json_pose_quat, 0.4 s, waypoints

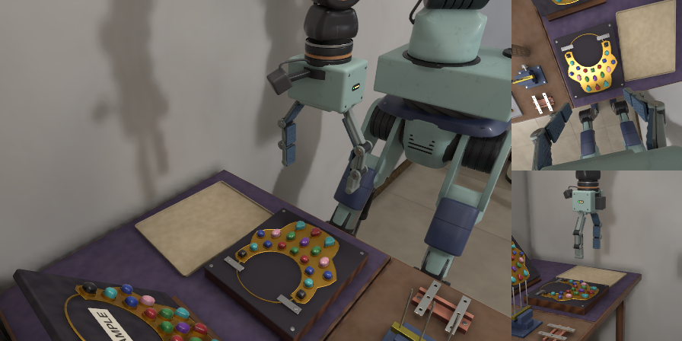R 421 -25 175, 0 0 -100, 0 -100 0, 113. Base. Camera 843 246 494, -60 -59 -54, -69 72 -3
{"arm": {"position": [0.421, -0.025, 0.175], "rotation": [0.001, -1.000, -0.001, -0.002], "gripper": 0.113}, "base": [0.000, 0.000, 0.000]}

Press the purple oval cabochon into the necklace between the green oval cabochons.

{"arm": {"position": [0.412, -0.025, 0.190], "rotation": [-0.001, -1.000, -0.001, 0.003], "gripper": 0.138}, "base": [0.000, 0.001, -0.001]}
